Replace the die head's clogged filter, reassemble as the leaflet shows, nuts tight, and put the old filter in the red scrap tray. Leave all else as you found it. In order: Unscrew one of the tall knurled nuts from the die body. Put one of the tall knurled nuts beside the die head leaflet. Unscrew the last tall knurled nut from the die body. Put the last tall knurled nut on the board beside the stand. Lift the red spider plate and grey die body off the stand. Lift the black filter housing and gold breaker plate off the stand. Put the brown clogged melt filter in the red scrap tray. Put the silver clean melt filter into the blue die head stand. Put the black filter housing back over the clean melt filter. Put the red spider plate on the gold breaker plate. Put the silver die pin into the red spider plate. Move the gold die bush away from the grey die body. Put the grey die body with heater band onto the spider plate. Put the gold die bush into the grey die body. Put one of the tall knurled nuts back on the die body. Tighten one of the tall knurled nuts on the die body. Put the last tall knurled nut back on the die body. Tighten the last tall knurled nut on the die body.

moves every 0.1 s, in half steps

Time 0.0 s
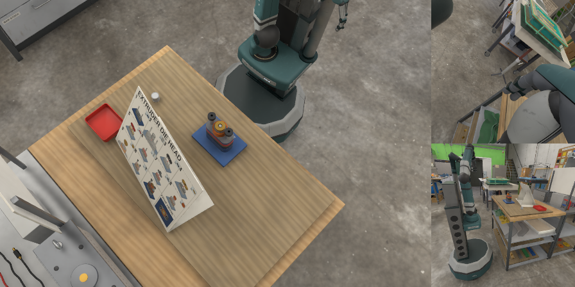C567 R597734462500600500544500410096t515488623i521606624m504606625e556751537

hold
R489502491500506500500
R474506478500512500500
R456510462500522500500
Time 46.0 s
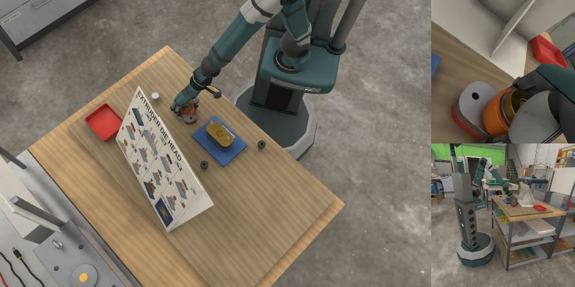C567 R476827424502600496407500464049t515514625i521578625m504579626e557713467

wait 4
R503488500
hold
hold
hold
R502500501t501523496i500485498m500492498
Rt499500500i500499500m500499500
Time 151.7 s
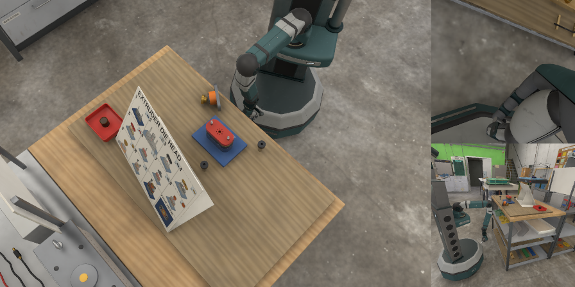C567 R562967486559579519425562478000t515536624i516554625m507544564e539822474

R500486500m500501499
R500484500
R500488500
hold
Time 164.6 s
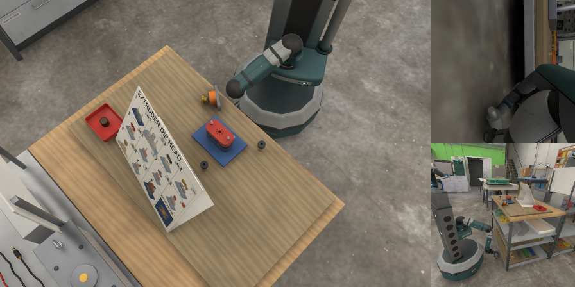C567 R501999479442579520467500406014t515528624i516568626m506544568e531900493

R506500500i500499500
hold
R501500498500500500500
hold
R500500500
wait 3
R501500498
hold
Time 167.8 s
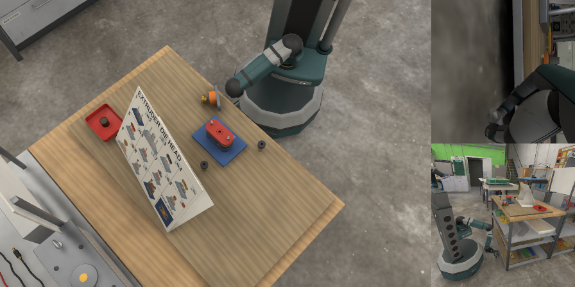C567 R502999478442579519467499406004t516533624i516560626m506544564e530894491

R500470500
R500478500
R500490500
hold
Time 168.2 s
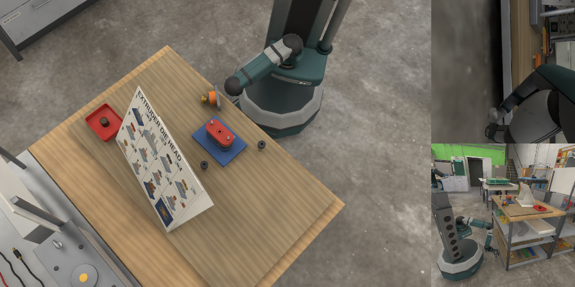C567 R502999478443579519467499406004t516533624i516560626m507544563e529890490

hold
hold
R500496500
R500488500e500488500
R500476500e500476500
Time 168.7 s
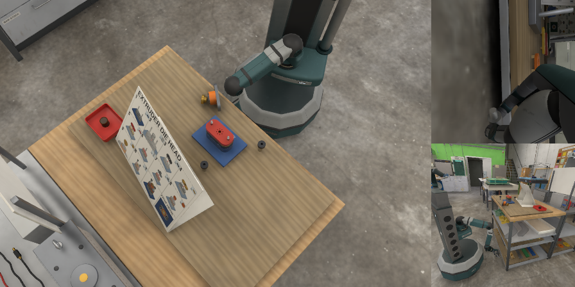C567 R502999478443579519467499406004t516533624i516560626m507544563e528889490

R500464500e500466500
R500454500e498456499
R500450500e498452499
R500456500e500456500
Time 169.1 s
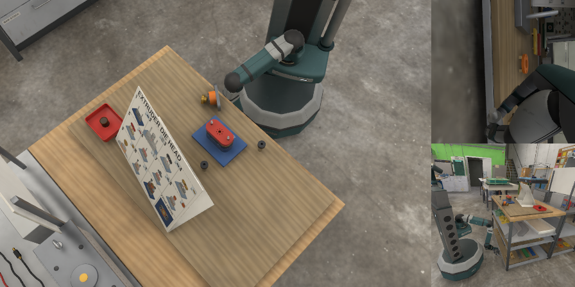C567 R502999478443579519467499406004t516533624i516560626m507544563e528880490

R500456500e500458500
R500458500e500458500
R500456500e500458500
R500456500e500458500
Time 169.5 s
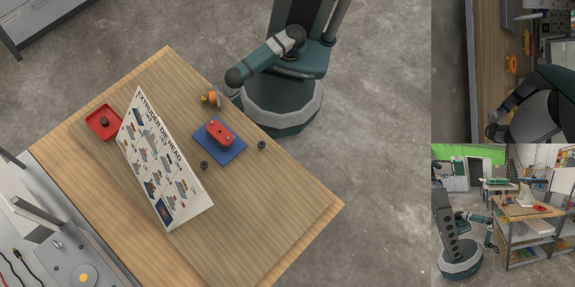C567 R502999478443579519467499406004t516533624i516560626m507544563e528871490

R500460500e500460500
R500464500e500464500
R500464500e500466500
R500462500t500517494m500501499e500462500
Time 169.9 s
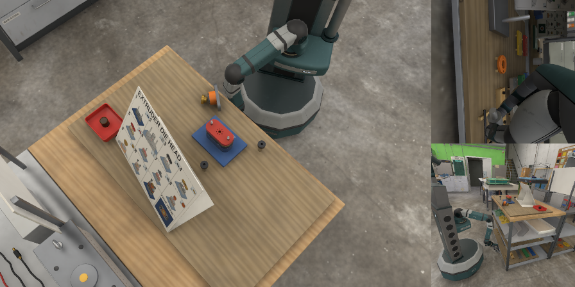C567 R502994478442579519467499406004t516533624i516560626m507544563e528862490

R500462500e500462500
R500462500e500462500
R500462500e500462500
R500462500e500462500
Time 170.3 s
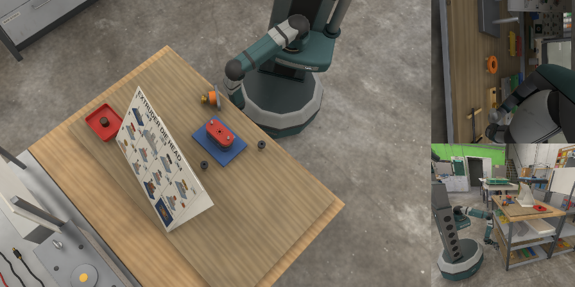C567 R502986479443579519467499406004t516533624i516560626m507545562e528854490

R500464500e500464500
R500468500e502468501
R500476500e503476503
hold
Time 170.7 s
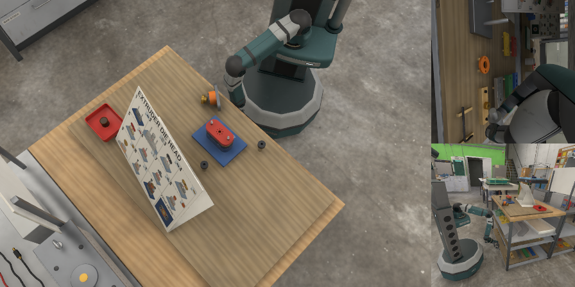C567 R502979478442579519467499406004t516533624i516560626m507545562e528848490

hold
hold
hold
hold
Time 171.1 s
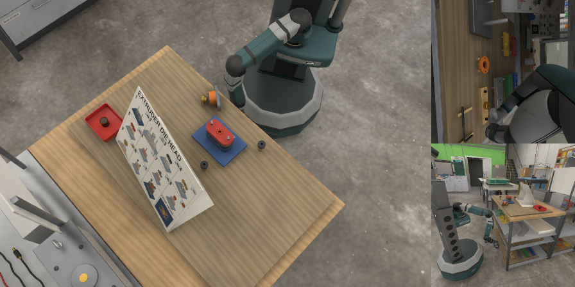C567 R502979479443579519467499406004t516533624i516560626m507545562e529848491

R499486504
R499470510500502500500
R498452517500506497500
R496436523498508496500
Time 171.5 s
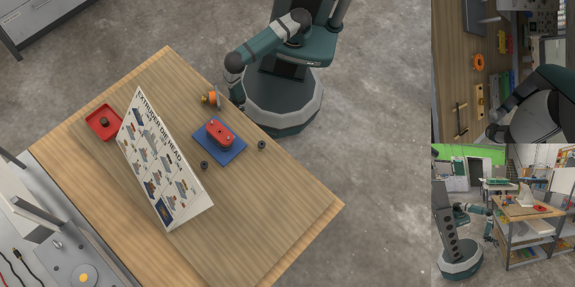C567 R502972481444580521465500406004t516533624i516560626m507545562e527842491

R495420530498510496500
R494408534500510497500
R491402535500510497500
R490400533500512497500
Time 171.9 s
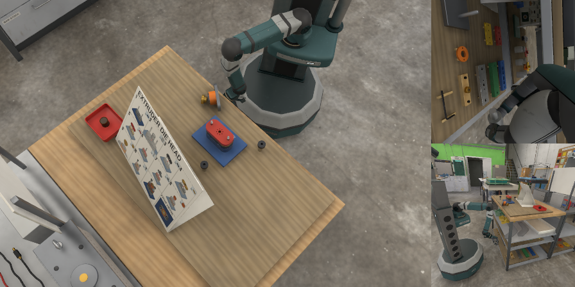C567 R501952488448582524458500409004t516533624i516560626m507545562e523823494

R490400531500510497500
R486398528500508500500
R485398524500508500500
R483398523500508500500
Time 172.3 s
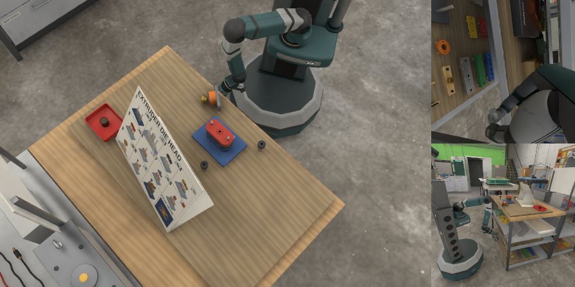C567 R498931493450582527452500412004t516533624i516560626m507545562e525801500

R485398524500506500500
R483398523500506500500
R485398521500506500500
R485398521501506498500
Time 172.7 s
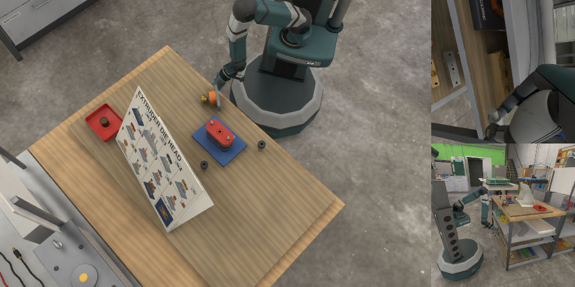C567 R496909497451582529448500414004t516533624i516560626m507545562e533778508

R483398523501506498500
R482398521500506500500
R483398520500506500500
R483398520500506500500
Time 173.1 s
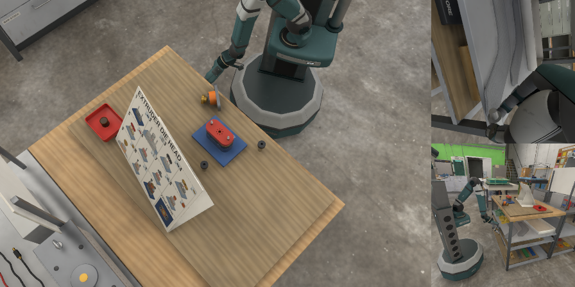C567 R492887501453582531445500417004t516533624i516560626m507545562e549759517

R483396520500506500500
R483396520500506500500
R483396520500506500500
R482398518500506500500
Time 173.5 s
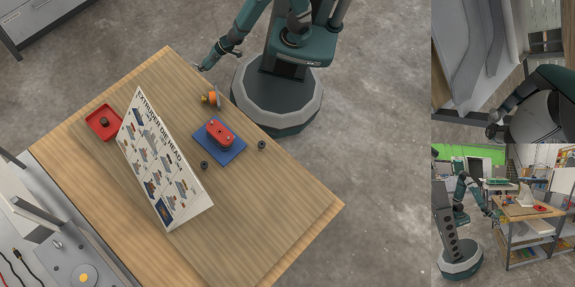C567 R489865505454582533441500419004t516533624i516560626m507545562e569746525

R482398518
R482398518500504500500
R482396518500506500500
R482396518500506500500
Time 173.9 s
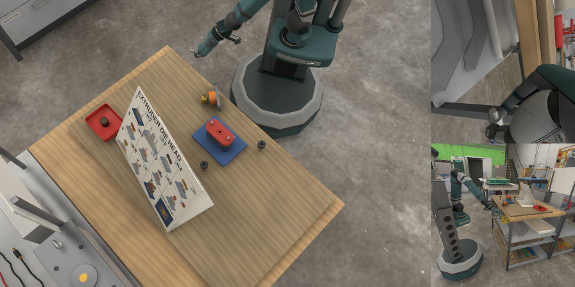C567 R485844508455582535438500421004t516533624i516560626m507545562e587741531

R482398518500506500500
R479400521500506500500
R469406526502506501500
R458412530502508501500
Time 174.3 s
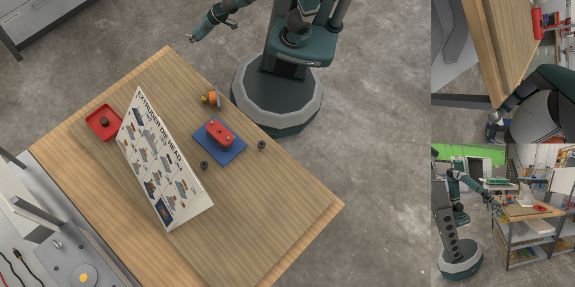C567 R480823513457582537435500424004t516533624i516560626m507545562e597740534

R447422537500510500500
R442432540500512500500
R443446538500510500500
R453458533500508500500
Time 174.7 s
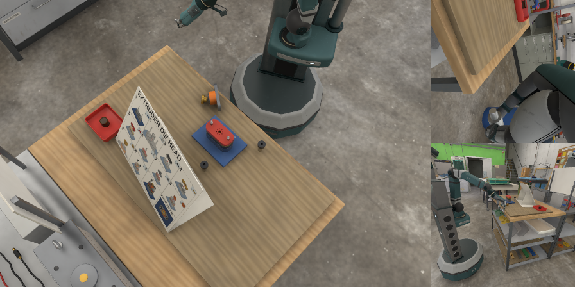C567 R469809520460582540429500429004t516533624i516560626m507545562e593741534

R465470525502506501500
R477480517
R489490509500502500500
hold
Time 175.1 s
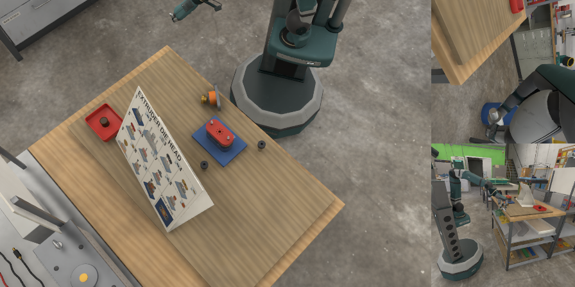C567 R465806523461583541427500431004t516533624i516560626m507545562e589741533

hold
R500500500500500503500
hold
hold
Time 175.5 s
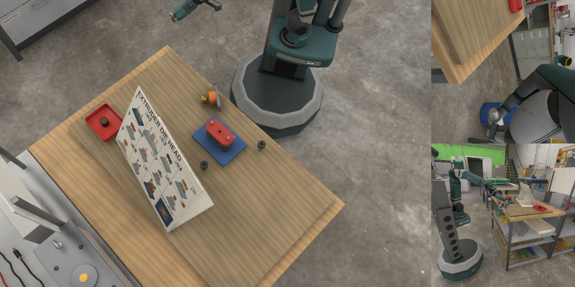C567 R465806523460582541427499431004t516533624i516560626m507545562e590741533

B501500501
B509500508
R500500500 B523500522
R498500496501500498500 B538501537
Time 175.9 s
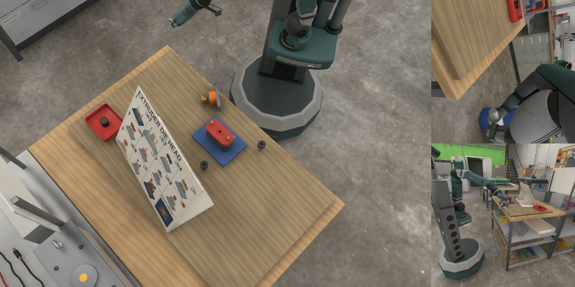C567 R464806512459582539430499428004t516533624i516560626m507545562e589741529

R500500497 B550502548
R501500498 B556503553
B555503552
B548502545
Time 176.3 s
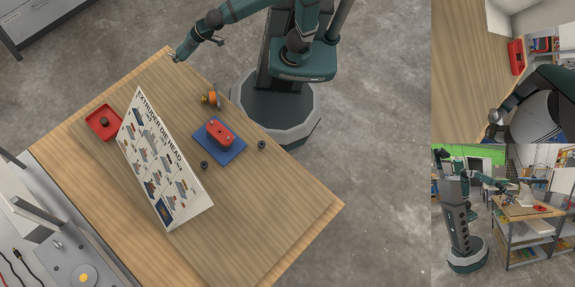C567 R467806468454582533442500418004t516533624i516560626m507545562e587741506

R500498503 B538501534
B523501521
R500498503
hold
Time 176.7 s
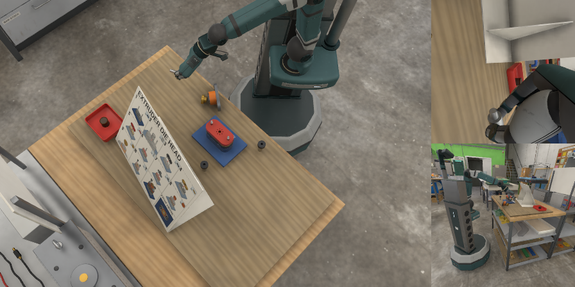C567 R469806454452582531446500416004t516533624i516560626m507545562e588741494

hold
R500500497
hold
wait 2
R489508501
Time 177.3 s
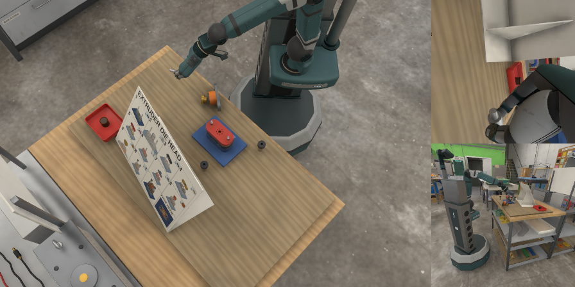C567 R469806454452582531446500416004t516533624i516560626m507545562e588741494

R475516502500502500500
R458528503500504500500
R445536503500504500500
R436542503500504500500
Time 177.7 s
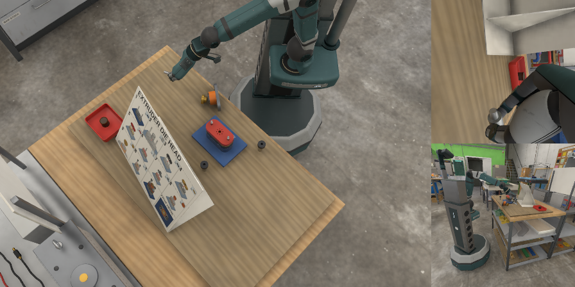C567 R461811454453582532444500417004t516533624i516560626m507545562e579742492

R434544504500506500500
R436540503
R444536504499504502500
R458528503
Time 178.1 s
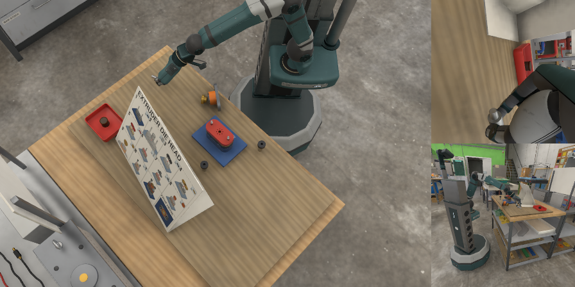C567 R447820455454583533442500419004t516533624i516560626m507545562e566747488

R472518502
R486508501502500501500
hold
hold
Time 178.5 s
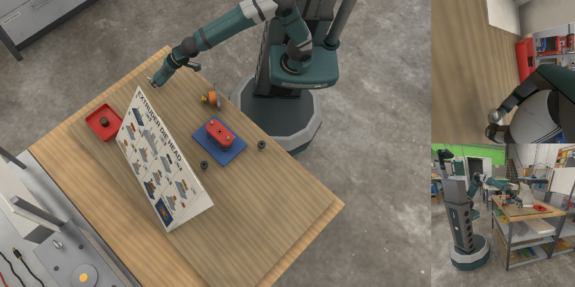C567 R444823455454582534441500419004t516533624i516560626m507545562e562748487

hold
R502508501
R503516500
R501520498
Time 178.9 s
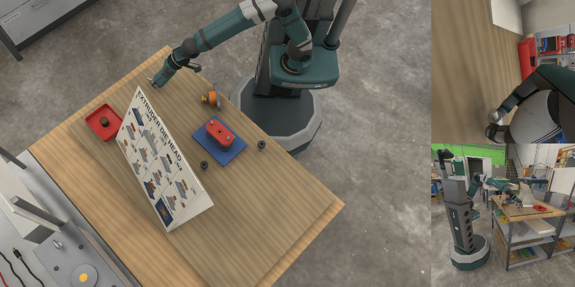C567 R444825455454582534441500419004t516533624i516560626m507545562e562748487

R500518500
R500514500
R500508500
hold
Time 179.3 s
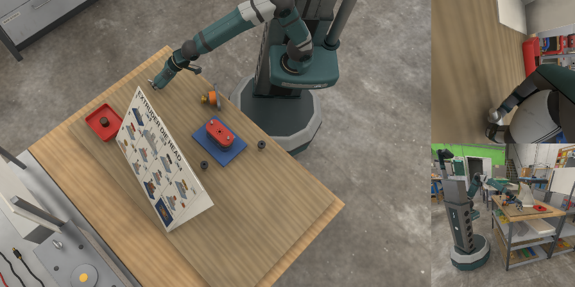C567 R444828455454582534441500419004t516533624i516560626m507545562e561749487

hold
R500500500
hold
R500500500498502499500t501515496i503481493
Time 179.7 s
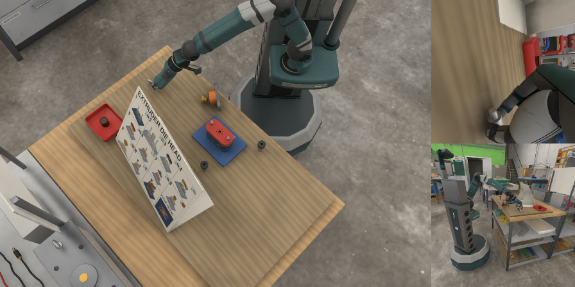C567 R444828455454582534441500419004t516533624i516560626m507545562e560749487

R499498502492510491500t501512496i503484494
R496498502484520481500t500510497i502486495
R494498500481526479500t500510497i502488496
R494498500480526480500t501509498i502489497
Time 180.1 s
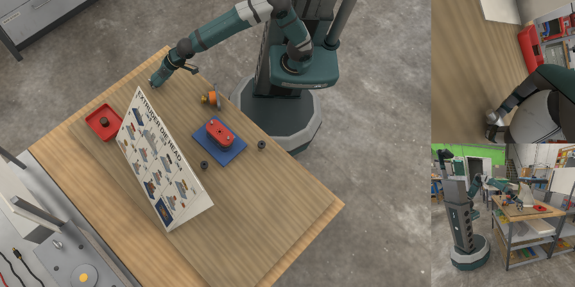C567 R443828455469590530430500429006t515532624i516559625m507545562e558750486

R496496502482528482500t501508498i502490497
R496498505480528483500i501491497
R496500505481530486500t501508498
R496498502481530486500i501492497
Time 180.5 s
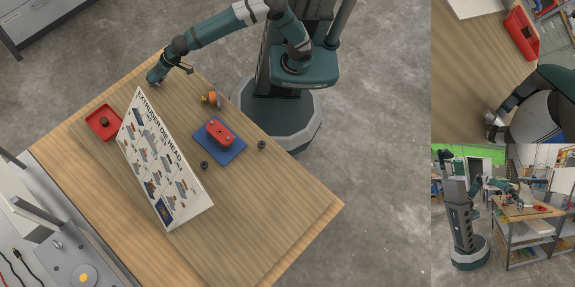C567 R443827456486597521416500445006t515531624i516559625m507545562e555752486

R496498502479530487500
R497500503479530490500
R499500504479532490500t501507498i501493498
R498500506479532490500
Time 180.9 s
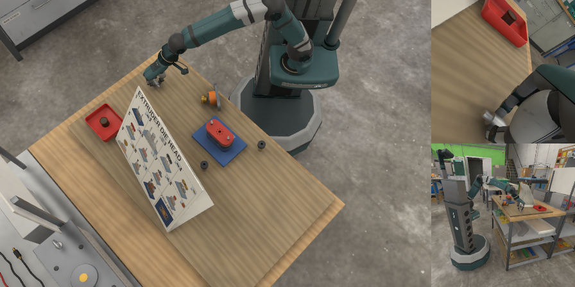C567 R443827456497600507406500466006t515531624i516559625m507545562e553753487

R498500506480532493500
R499498504480530496500t502508498
R500498503479530497500
R500500503479532497500
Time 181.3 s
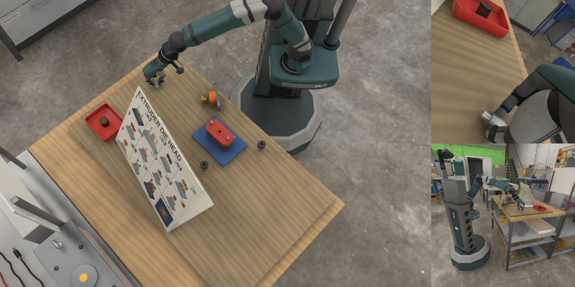C567 R443827456501600492401500488006t515531624i516559625m507545562e554752487

R500500506477532499500
R500500506477530499500
R503500505476530500500
R502500504477530502500
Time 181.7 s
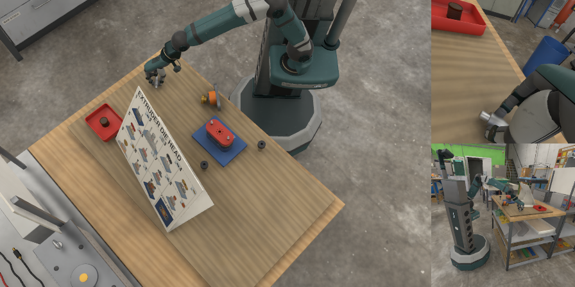C567 R443827456497597475401500511006t516531624i516559625m507545562e556751488

R503502505476528503500
R503502505475528505500
R503502505475528508500
R502502504475526508500
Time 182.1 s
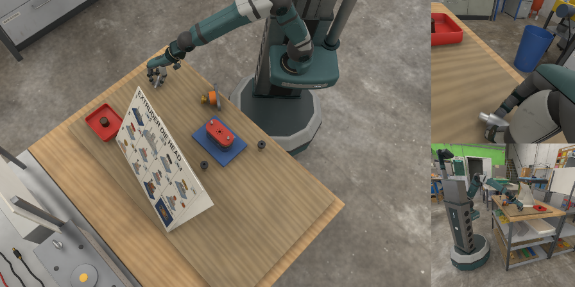C567 R443828457487590459405500531006t516531624i516559625m507545562e559749490

R503502503474524509500
R505502504474524512500
R506502505473522513500
R505504504475520513500
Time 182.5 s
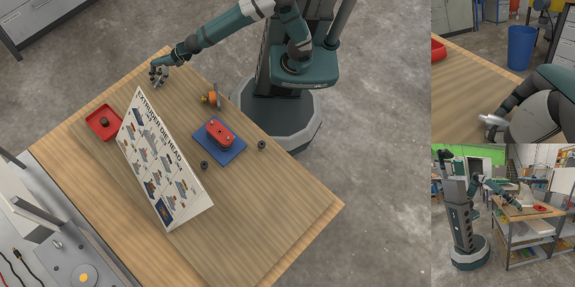C567 R444828457472579446411500546006t516531624i516559625m507545562e562748490

R503502503485512508500
hold
hold
R500500500500500500500
R500500500497502500500
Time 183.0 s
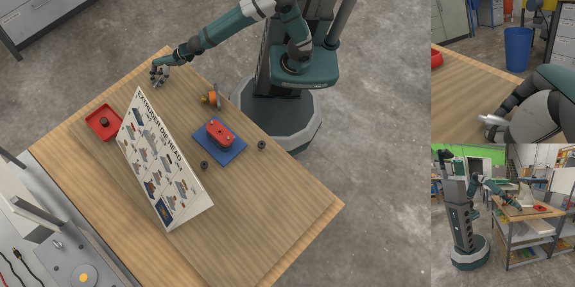C567 R444828457468576443413500549006t516531624i516559625m507545562e563748491

R503502500488508508500
R504504501477514514500
R504506501472516518500
R503506503473514519500
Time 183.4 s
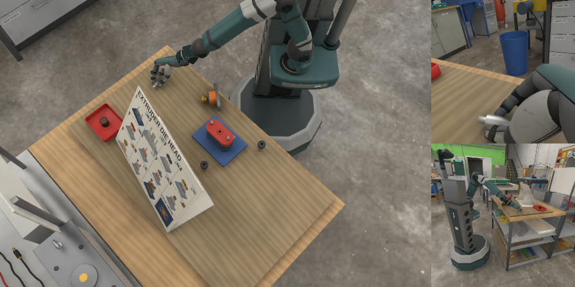C567 R444828457457564436417500556006t516531624i516559625m507545562e563747491

R502504501481508513500
hold
hold
hold
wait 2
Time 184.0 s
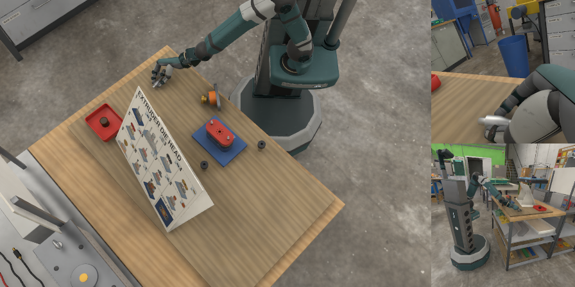C567 R444828457451556433419500559006t516531624i516559625m507545562e562748491

hold
R499500502
hold
R500500500500500500500
hold
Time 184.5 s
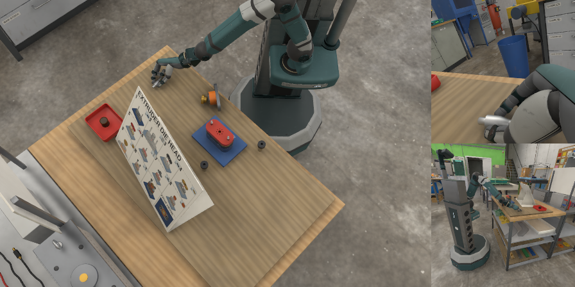C567 R444828457451556433419500559006t516531624i516559625m507545562e562748491

Rt501510497i502491497m500500501
Rt501516495i502486495
R500498500t502518494i503483494
R500496500t502519494
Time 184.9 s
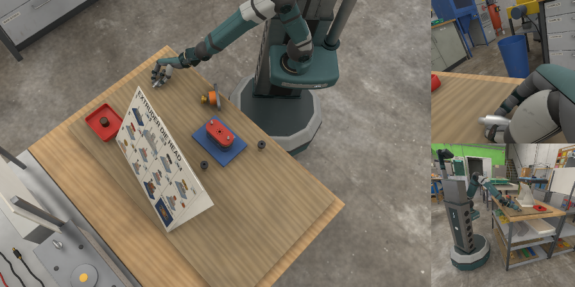C567 R444828457451556433419500559005t516532624i516559625m507545563e562748491

R500496500
R500492500
R500484500
R500476500
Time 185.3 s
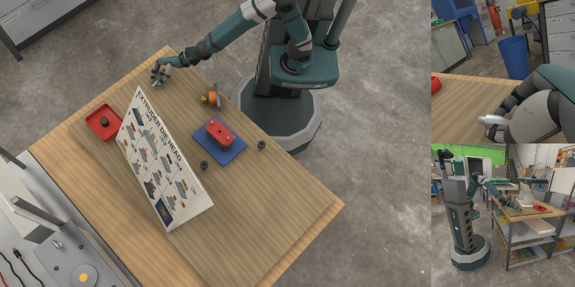C567 R444826457451556433419500559005t516533624i516559626m507545563e563747491

R500474500
R500482500
hold
hold
